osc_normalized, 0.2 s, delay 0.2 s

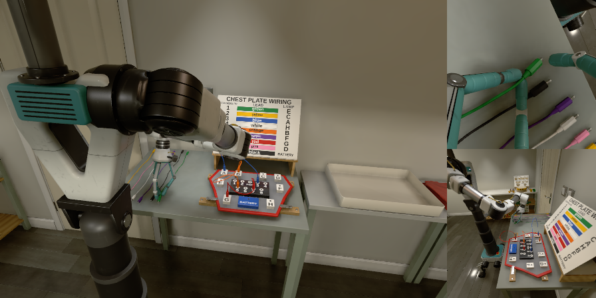R 407 22 875, -33 1 -94, -46 87 17, 26, tips 0 -7 200, 38 22 200, -6 4 200. Base. Camera -415 -365 1549, 88 12 -46, 14 -99 2

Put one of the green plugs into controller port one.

[0.001, 0.002, 0.002, 0.004, 0.016, 0.000, 0.71, 0.000, 0.000, 0.000, 0.000, 0.000, 0.000, 0.000, 0.000, 0.000, 0.000, 0.000, 0.000]
